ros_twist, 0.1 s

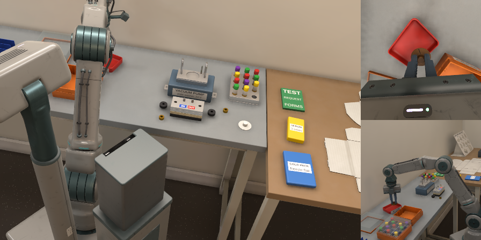R 439 -386 67, -1 1 -100, -90 43 1, 15. Base. Camera -530 353 931, 43 -56 -70, -73 -67 9

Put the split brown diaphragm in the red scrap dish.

twist: {linear: {x: 0.007, y: -0.015, z: -0.021}, angular: {x: 0.00, y: 0.00, z: 0.00}}
gripper: {position: 0.011}
cmd_vel: {linear: {x: 0.000, y: 0.000}, angular: {z: 0.00}}
